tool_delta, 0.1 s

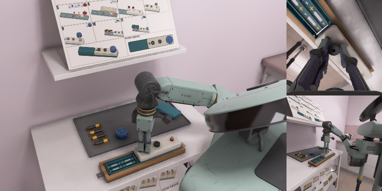R 18 675 704, 0 100 0, 19 0 98, 22. Base. Camera 1611, 1 55 83, 100 -1 0

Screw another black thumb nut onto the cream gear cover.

R501501503500500500491 B500500500
